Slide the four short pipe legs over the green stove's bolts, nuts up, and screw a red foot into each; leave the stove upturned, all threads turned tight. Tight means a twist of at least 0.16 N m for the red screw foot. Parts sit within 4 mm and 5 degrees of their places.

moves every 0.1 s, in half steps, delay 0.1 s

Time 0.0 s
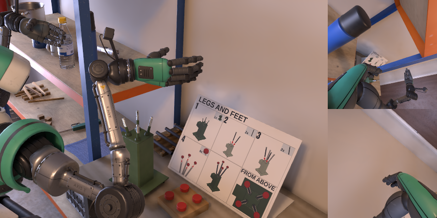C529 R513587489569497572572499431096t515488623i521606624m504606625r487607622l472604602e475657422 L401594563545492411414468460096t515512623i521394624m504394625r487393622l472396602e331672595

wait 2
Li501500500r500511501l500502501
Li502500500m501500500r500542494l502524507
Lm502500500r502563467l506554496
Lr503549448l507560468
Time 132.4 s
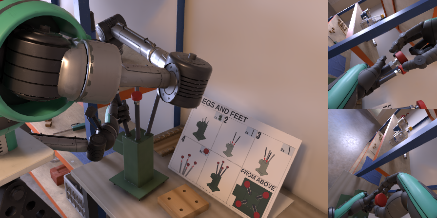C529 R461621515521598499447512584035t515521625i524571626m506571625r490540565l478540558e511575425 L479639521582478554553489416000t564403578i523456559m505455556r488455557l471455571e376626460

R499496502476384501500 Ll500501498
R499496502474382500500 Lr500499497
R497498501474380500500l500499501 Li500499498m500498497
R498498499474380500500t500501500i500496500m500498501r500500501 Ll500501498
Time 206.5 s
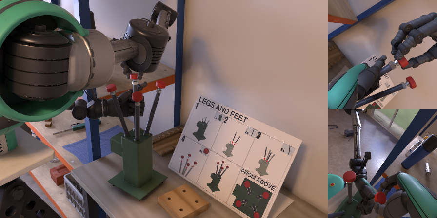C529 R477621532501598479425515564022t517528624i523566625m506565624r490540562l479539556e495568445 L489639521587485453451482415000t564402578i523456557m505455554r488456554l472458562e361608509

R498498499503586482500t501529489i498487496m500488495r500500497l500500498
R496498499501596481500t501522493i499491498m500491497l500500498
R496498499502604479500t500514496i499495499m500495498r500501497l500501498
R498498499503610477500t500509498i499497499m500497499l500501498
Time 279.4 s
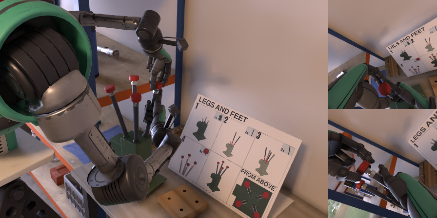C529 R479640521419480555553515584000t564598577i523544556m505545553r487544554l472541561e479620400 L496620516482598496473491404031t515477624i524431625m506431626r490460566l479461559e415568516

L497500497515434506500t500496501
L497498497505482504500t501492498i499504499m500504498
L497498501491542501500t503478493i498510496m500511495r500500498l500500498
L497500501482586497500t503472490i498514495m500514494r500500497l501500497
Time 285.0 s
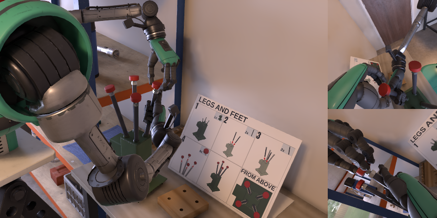C529 R479640521419481555553515584000t564598577i523544556m505545553r487544553l472541561e479620400 L496620516479598497416484552033t515477624i524429625m506429625r491460561l479461555e404572522

L496498499521390502500r499499503l500500504
L499498497523388503500r499500502l500500502e473500513
L501498496522386505500r500500502l500500501
L501498498522384505500r500500502l500500501
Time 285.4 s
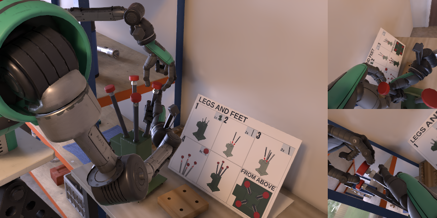C529 R479640521419481555553515584000t564598577i523544556m505545553r487544553l472541561e479620400 L496620516480598496403480487035t515478624i524428625m507428625r490460564l479461559e397572526

L500498500524382505500
L500498500526382506500e573484463
L501500498526380506500t500498500i500502500m500503500
L500498500527380507500t500496500i500504500m500505500e594488432
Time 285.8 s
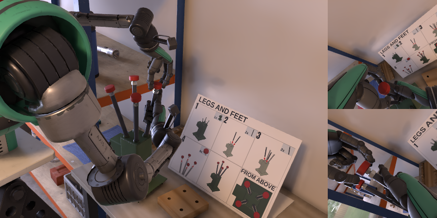C529 R479640521419481555553515584000t564598577i523544556m505545553r487544553l472541561e479620400 L496620516481598495453487413034t515477624i524429625m507429625r490459566l478461560e410570519

L498500499523388507500m500505500
L498496499515432506500t500499500i500501500m500501500
L496498499503486503500t501489498i499504499m499505498r500500499l501500499
L496500500491546501500t503473491i498512496m499513494r500500497l501500497
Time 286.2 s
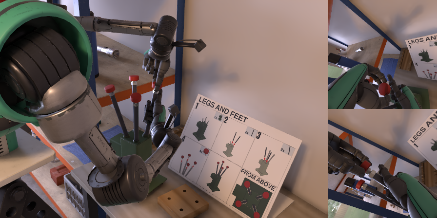C529 R479640521419480555553515584000t564598577i523544556m505545553r487544553l472541561e479620400 L496620516481598496501496400028t515475624i524432625m507432626r490459566l478461560e421570510

L496500500482590497500t504461483i497520494m499520491e434496562
L496500500477612497500t503465484i498518494m499518492r500500497l501500497
L496500500475616497500t503467485i498518494m500517493r500500497
L498500499474616496500t502471488i498516495m500515494l500500498
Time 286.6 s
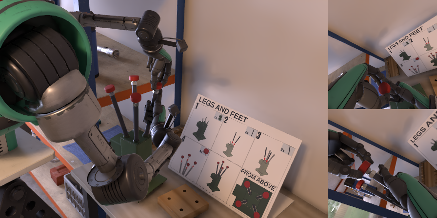C529 R479640521419481555553515584000t564598577i523544556m505545553r487544553l472541561e479620400 L496620516480598497437484424023t516471623i523433625m505434624r490460562l479461556e407570522

L498500499474616494500t501476492i499513497m500512496r500500497l500500498e436506535
L498500499474614494500t500482495i499510498m500510497l500500498
L498500499474612494500t499488497i499507499m500507498r500499497l500499498
L499500497474612494500t498493498i499504499m500505499l500499498
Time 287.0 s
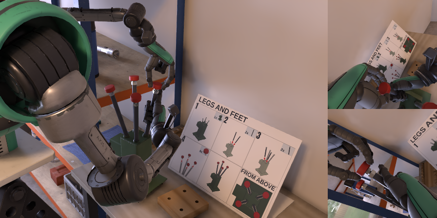C529 R479640521419481555553515584000t564598577i523544556m505545553r487544553l472541561e479620400 L496620516479598497402479494024t515472624i524432625m506433625r490460558l479460553e398571526

L499500497476612495500t499495499i500503499m500503499
L498500499476608495500t500498500i500501500m500502500r500501500l500501500
L498500499476604495500t501499500i500499500m501500500r500501501l500501501
L499500497482580497500t501500500i500499500m500499500
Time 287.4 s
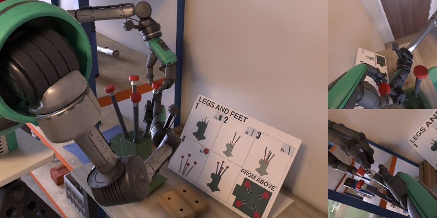C529 R479640521419481555553515584000t564598577i523544556m505545553r487544553l472541561e479620400 L496620516480598496425487565026t515473624i524431625m506432626r490460558l478460553e408573520

L497500497490544498500t501501500i500498500m500498500
Lt500501499i500497500m500498499
Lt500503499i500496500m500496499
Li500498500m500497500
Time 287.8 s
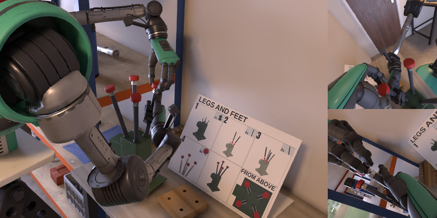C529 R479640521419481555553515584000t564598577i523544556m505545553r487544553l472541561e479620400 L496620516480598496439491579032t515475624i524428625m506429625r490460558l478460553e413572517

L500498500503492499500t500504500m500499500r500500502l501500502
L500498500510458502500t500502501i500501500r500500503l501500503e456506530
L497500501517420505500r500501503l500500503
L496500500522396505500r500500502l500500504
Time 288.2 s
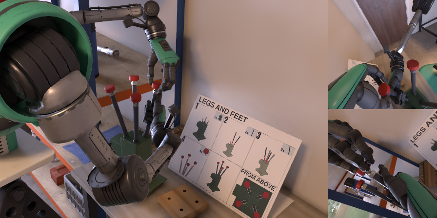C529 R479640521419481555553515584000t564598577i523544556m505545553r487544553l472541561e479620400 L496620516479598497420485559036t515479624i524428625m506428625r490460561l479461556e406572521

L496500499523390503500t500499500r500500502
L500498496523386503500r500500502e463502517
L501498496523384503500r500500502l500500501
L501498496525382503500r500500502
